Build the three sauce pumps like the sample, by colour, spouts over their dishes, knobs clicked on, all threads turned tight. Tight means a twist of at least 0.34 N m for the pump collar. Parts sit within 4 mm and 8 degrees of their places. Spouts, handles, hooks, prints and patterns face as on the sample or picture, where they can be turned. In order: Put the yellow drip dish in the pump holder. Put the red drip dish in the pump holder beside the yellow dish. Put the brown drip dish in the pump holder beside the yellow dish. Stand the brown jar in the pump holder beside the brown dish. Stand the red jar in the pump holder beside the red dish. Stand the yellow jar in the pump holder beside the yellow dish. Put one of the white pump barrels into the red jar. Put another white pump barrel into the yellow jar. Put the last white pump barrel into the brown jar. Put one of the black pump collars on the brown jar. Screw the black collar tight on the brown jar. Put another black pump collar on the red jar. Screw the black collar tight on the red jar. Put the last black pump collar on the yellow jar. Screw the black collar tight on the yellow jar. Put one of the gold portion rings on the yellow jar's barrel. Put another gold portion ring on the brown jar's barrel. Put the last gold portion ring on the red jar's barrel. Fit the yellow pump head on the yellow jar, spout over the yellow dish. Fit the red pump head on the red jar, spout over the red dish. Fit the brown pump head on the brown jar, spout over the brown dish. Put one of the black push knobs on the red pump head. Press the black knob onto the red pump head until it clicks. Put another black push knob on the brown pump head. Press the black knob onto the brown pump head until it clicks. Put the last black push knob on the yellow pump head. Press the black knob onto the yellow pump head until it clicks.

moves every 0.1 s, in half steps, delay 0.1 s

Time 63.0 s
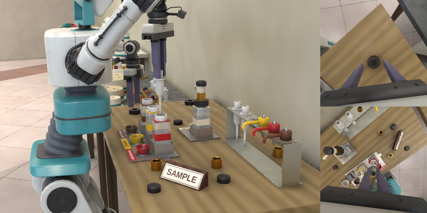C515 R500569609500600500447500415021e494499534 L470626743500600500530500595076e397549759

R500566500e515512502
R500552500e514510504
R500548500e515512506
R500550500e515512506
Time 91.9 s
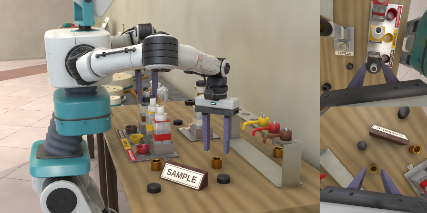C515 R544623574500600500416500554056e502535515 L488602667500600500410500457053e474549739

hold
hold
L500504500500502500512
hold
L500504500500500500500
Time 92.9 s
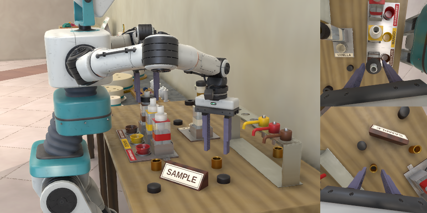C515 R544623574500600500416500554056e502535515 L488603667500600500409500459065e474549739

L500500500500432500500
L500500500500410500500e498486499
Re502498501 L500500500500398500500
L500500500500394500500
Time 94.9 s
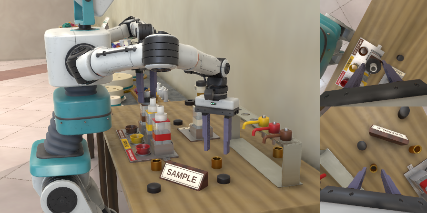C515 R544623574500600500416500554056e502535515 L488602667500600500552500585065e471536740

L500500500500404500500
L500500500500422500500
L500500500500448500500
L500500500500478500500
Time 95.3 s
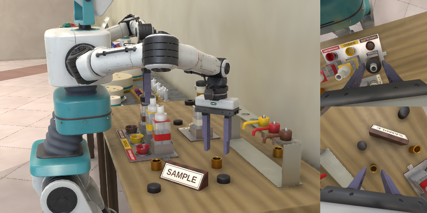C515 R544623574500600500416500554056e502535515 L487602667500600500483500599065e471534740

hold
L500500500500500500500
L500500500500500500460
L500500500500500500460
L500500500500500500460
hold
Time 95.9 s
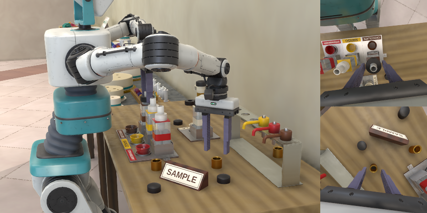C515 R544623574500600500416500554056e502535515 L487602667500600500473500596065e471534740

hold
L500500500500500500490
L500500500500516500490
L500500500500542500490e499500502
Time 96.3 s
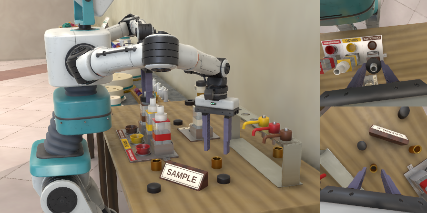C515 R544623574500600500416500554056e502535515 L487602667500600500475500597053e471534740

L500500500500568500500
L500500500500590500500
L500500500500602500500
L500500500500606500500e502510501
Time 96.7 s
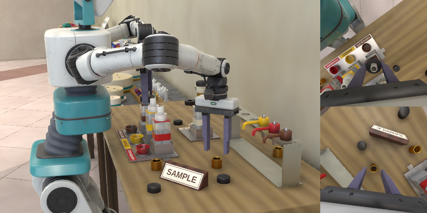C515 R544623574500600500416500554056e502535515 L487602667500600500532500595053e471535740

L500500500500606500500
L500500500500606500500
L500500500500606500500
L500500500500606500500
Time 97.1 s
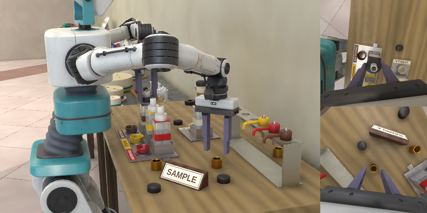C515 R544623574500600500416500554056e502535515 L487602667500600500591500542053e472539740

L500500500500606500500e501510503
L500500500500606500500
L500500500500606500500
L500500500500608500500
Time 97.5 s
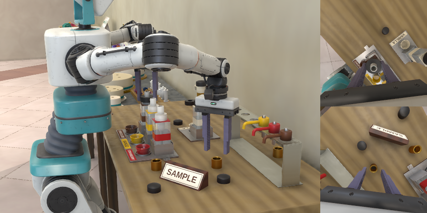C515 R544623574500600500416500554056e502535515 L487602667500600500593500462053e472542741

L500500500500608500500e501506498
L500500500500606500500
L500500500500606500500
L500500500500606500500
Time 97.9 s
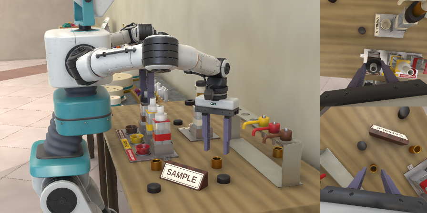C515 R544623574500600500416500554056e502535515 L487603667500600500526500403053e473545740

L500500500501606498500
L500500500501606498500e502506501
L502500501500606500500
L502500501500606500500
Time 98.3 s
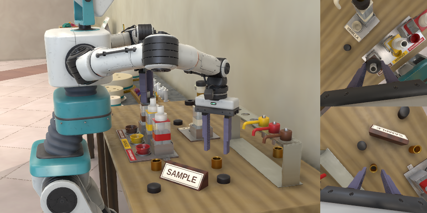C515 R544623574500600500416500554056e502535515 L487603667500600500456500410053e473547740

L500500500500598500500
L500500500500580500500
L502500501501552498500
L502500501501522498500
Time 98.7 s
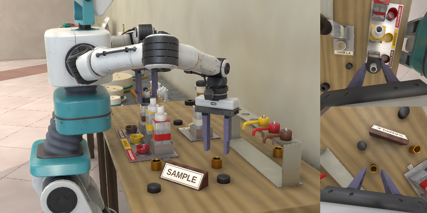C515 R544623574500600500416500554056e502535515 L487603667500600500408500460053e474550739

L500500500500506500500
hold
hold
L500500500500500500512
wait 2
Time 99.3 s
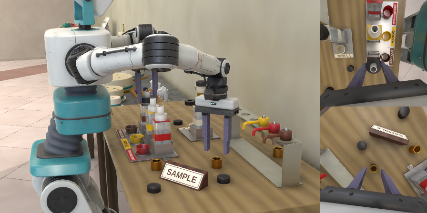C515 R544623574500600500416500554056e502535515 L487603667499600500407499462053e474550739

hold
hold
hold
L500500500501484498500e499492502
L500500500501458498500
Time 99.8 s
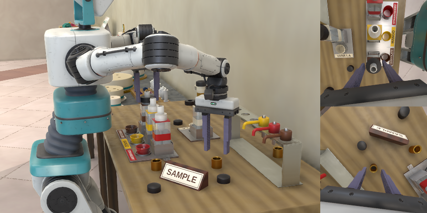C515 R544623574500600500416500554056e502535515 L487603667499600500407499462065e474550739

L500498500500432500500
L500498500500410500500
L500500500500398500500e497484501
Re500498500 L500502500500394500500
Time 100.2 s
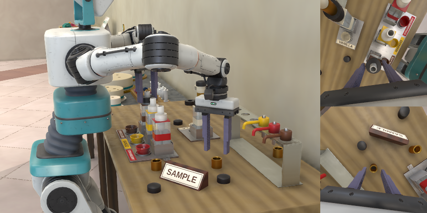C515 R544623574500600500416500554056e502535515 L487603667500600500436500423065e474548739

L500500500498392499500
L500500500498394499500
L500500500500394500500
L500498500502394501500
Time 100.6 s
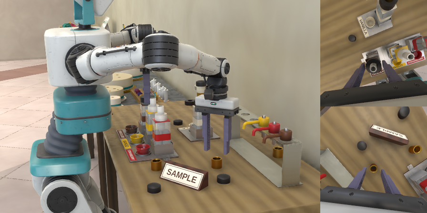C515 R544623574500600500416500554056e502535515 L487603667500600500513499401065e473545740

L500500500500394500500
L500500500500392500500
L500500500500392500500e497484501
L501500498500394500500
